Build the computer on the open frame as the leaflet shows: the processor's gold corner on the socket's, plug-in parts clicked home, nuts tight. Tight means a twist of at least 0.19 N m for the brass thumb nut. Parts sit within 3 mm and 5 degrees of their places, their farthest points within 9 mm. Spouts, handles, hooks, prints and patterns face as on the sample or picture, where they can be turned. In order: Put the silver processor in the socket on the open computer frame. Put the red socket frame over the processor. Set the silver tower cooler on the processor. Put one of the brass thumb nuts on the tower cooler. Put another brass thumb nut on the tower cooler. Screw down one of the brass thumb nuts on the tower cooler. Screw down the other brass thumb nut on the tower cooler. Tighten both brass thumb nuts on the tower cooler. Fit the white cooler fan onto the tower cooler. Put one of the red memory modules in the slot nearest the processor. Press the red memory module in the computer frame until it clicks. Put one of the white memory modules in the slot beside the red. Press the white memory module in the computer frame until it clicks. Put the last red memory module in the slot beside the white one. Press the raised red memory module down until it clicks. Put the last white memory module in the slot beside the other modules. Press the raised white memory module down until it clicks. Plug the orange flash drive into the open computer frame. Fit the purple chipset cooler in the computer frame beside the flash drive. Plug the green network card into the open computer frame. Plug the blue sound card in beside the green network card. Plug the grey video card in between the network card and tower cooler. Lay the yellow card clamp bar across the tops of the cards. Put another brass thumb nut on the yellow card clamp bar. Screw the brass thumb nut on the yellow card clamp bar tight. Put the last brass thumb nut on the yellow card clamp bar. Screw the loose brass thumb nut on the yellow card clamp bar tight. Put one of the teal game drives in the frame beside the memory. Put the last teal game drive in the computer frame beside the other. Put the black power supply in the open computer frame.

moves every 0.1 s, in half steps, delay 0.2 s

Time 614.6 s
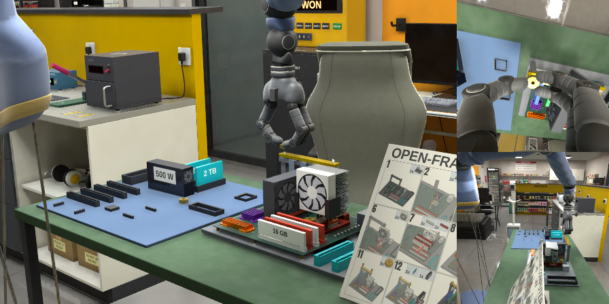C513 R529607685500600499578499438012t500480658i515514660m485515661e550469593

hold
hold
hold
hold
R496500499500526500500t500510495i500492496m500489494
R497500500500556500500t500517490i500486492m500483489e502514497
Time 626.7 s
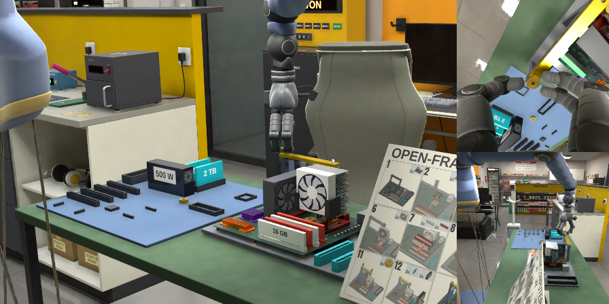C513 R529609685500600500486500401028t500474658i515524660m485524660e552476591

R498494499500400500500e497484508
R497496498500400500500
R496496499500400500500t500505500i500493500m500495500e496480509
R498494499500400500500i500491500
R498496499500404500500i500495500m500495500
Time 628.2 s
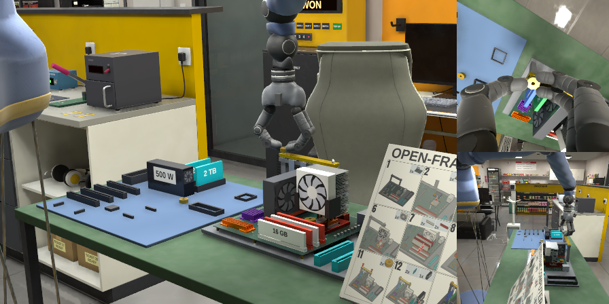C513 R529610685500600500589500455013t500480657i515514658m485517659e550469594

R497498498500602500500t500519488i500484491m500482489e502520497
R497498498500600500500t500517490i500485492m500484491
R496498499500600500500t500515491i500487493m500485492
R496498499500600500500t500513493i500488494m500486493
R496498499500600500500i500489494m500487493e502520497
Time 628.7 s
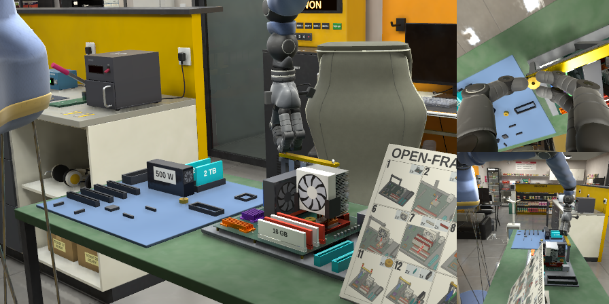C513 R529609685500600500518500402012t500481658i515514660m485517660e551473592

R496498499501598498500t500512493m500488493
R496498499501600498500t500512494i500490495
R496498499500600500500t500511494e501518496
R494498501500602500500
R494498501500602500500
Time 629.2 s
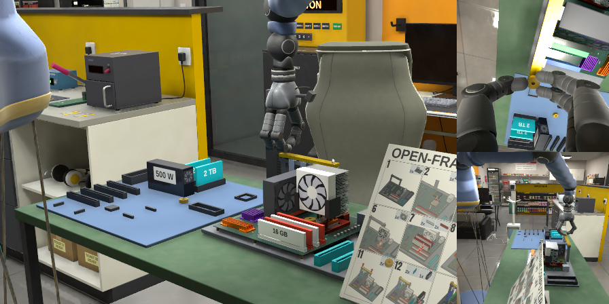C513 R530609685501600500434500425012t500480658i515514660m485517660e552478590

R494498501501602498500
R496498502501600498500e500514500
R496498502500600500500
R495498504500600500500t500512493
R496498502501600498500
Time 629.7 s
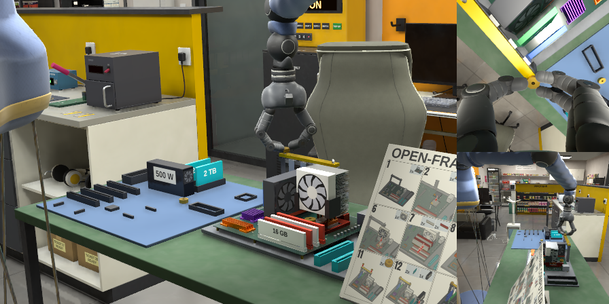C513 R529609685500600500400500507012t500480658i515514660m485516660e552482588

R496498502501600498500e500514500
R498498503500600500500
R498498503500600500500
R498498503500596500500t500509495i500493496m500491495
R498498503501584498500t500503499i500498499m500497499e499508502
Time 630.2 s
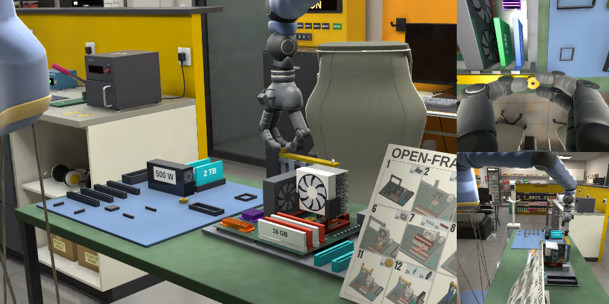C513 R529609685500600500452500588012t500480658i515513659m485516660e552487587

R498498503501566498500t500499500i500501500m500501500
R499498502500536500500t500498500i500503500m500503500
R499498502500506500500t500497500i500504500m500505500
R497498500500474500500t500496500i500507500m500506500
R496498499500446500500t500494500i500509500m500506500
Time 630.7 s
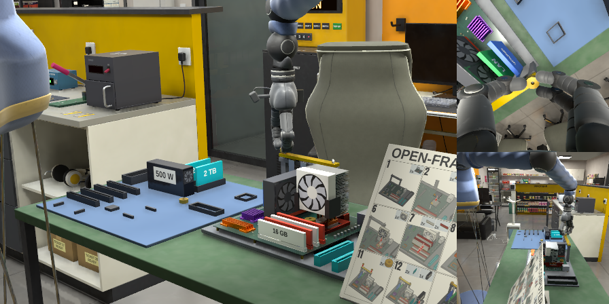C513 R529609685500600500497500600016t500478658i515515659m485518660e552488587

R497498498500422500500t500495501i500507501
R497496498500406500500t500499501e499490504
R497496498500400500500t500502500
R497496500500400500500i500501500e498488509
R497498498500400500500
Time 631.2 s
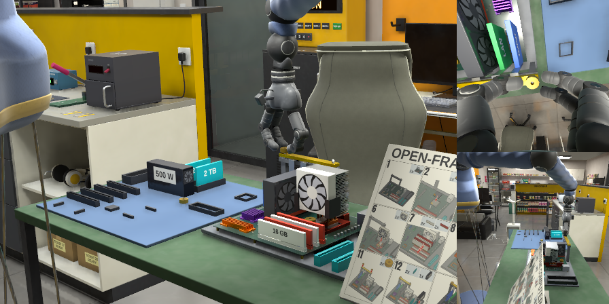C513 R529610685500600500440500580029t500472659i515524660m485524660e552487587

R498496499500400500500e498486509
R498496499500398500500
R497496498500400500500
R497496498500406500500e498486506
R497496498500436500500
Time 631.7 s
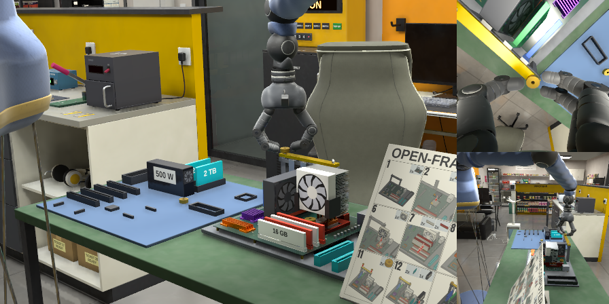C513 R529610685500600500400500493028t500474658i515524660m485524660e552482589

R497496500500474500500
hold
hold
R497496498500462500500
R497496498500420500500
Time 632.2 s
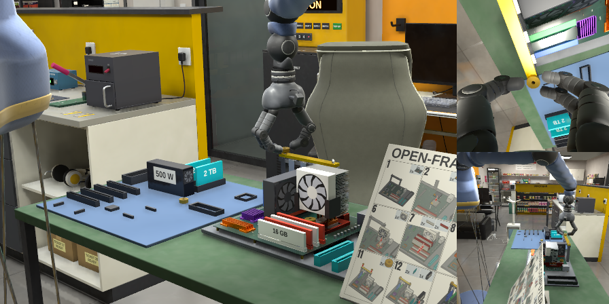C513 R529610685500600500407500464028t500474658i515524660m485524660e552481589

R496496499500400500500
R496496499500400500500e501484508
R497498498500400500500
R497496500500400500500
R497498498500398500500e498488506
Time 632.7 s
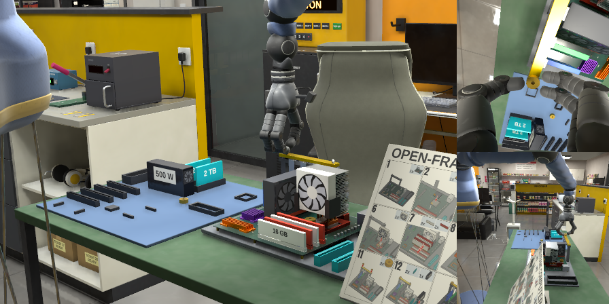C513 R529610685500600500454500411028t500474658i515524660m485524660e552478590

R498496499502400501500
R498494499500400500500e497482510
R498494499500402500500
R496498499500400500500
R497500498500400500500t500508500i500495500m500495500e496486509
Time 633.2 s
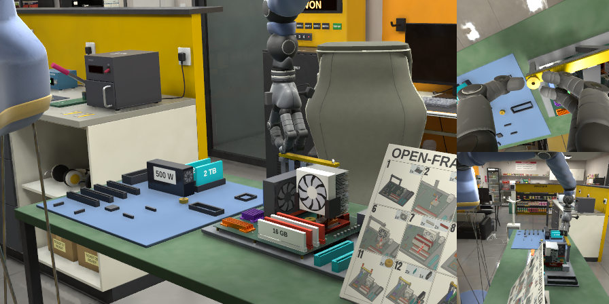C513 R529609686500600500550500413028t500474658i515524660m485524660e551472593

R498494499500400500500t500510500
R498494499500406500500t500504500i500495500m500495500
R498494499500418500500t500496500i500495500m500495500
R498498496500438500500i500495500m500495500e497486508
R498498496500466500500t500504497i500497498m500496498
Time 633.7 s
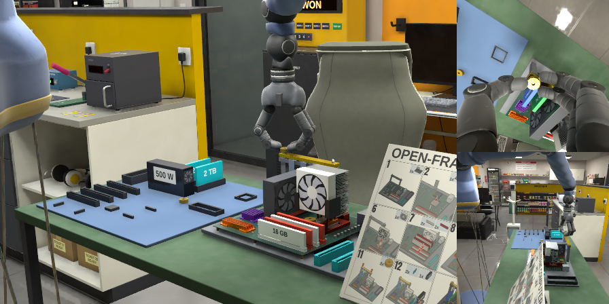C513 R529609686500600500598500481017t500479659i515519660m485519660e550468595

R498496499500496500500t500515493i500491495m500491495
R498498499500530500500t500520489i500488492m500487492
R498496499500558500500t500516491i500490494
R498498499500582500500t500518489i500488493m500485491
R498498499500596500500t500520488i500486492m500483490
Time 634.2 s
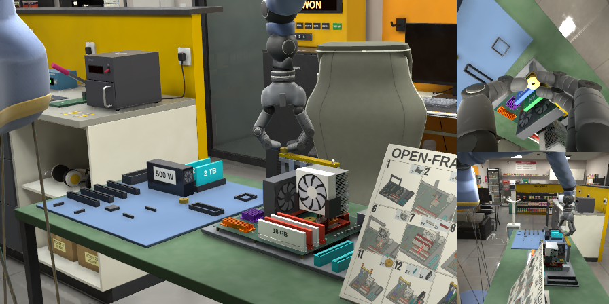C513 R529610685500600500597500477013t500480658i515515658m485517660e550468594

R498498499500600500500m500482489e502520497
R498498499500602500500t500522487i500483491m500480489
R498498499501602498500
R497498498501602498500
R497498498500602500500t500520488i500485491m500481489
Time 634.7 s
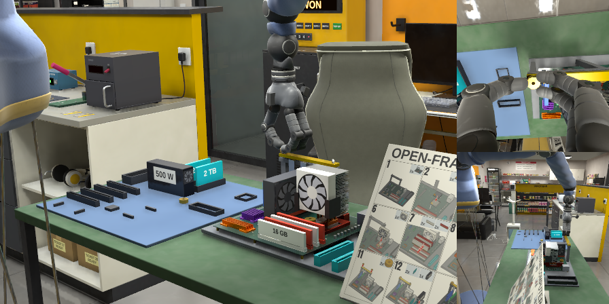C513 R529610685500600500543500410013t500481658i515515659m485517660e551473592

R497498498500602500500t500518489i500486492m500482490
R496498499500600500500t500517490i500487493m500483490e501514498
R496498499500600500500t500516491m500484491
R496498499500600500500t500515492i500488494
R496498499501600498500m500485492
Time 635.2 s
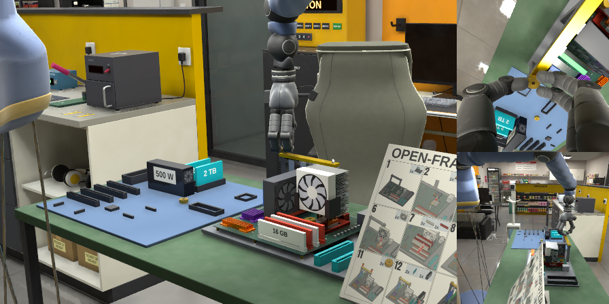C513 R530609685500600500463500407013t500481658i515515659m485517661e552477590

R496498499501602498500e501516498
R494498501500600500500
R494498501500600500500
R494498501500598500500
R494498501500600500500e500518500
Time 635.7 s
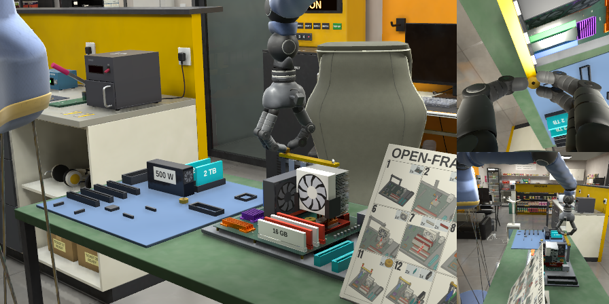C513 R530609685500600500404500472013t500481658i515515659m485517661e552481589

R496498502500602500500t500514492i500489494m500486492
R496498502501600498500
R495498504500600497500e498518503
R495498504500600500500
R496498505500602500500e499512502
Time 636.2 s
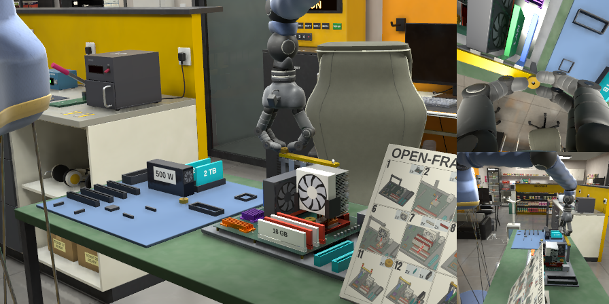C513 R529609685501600500425501566013t500480658i515515659m485517661e552486587

R498498503500596500500t500510495i500493496m500491495
R498498503500582500500t500502499i500498499m500498499
R498498503500562500500t500499500i500501500m500501500
R498498503501534498500t500498500i500503500m500503500
R499498502501504498500t500497500i500505500m500505500
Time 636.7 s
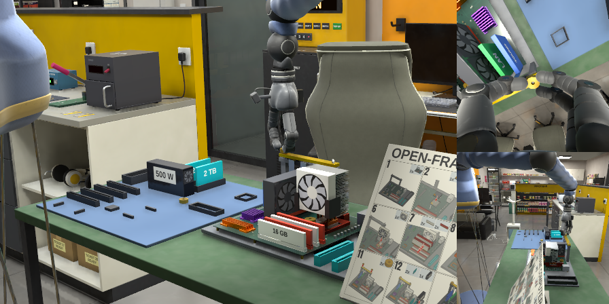C513 R529610685500600500493500600014t500479658i515514659m485516660e552489586

R497498500500470500500t500496500i500507500m500507500e499494504
R496498499500442500500t500495500i500507501m500506500
R496496499500420500500t500495500i500506501
R497498498500406500500t500499501e499490504
R498496499500400500500t500501500
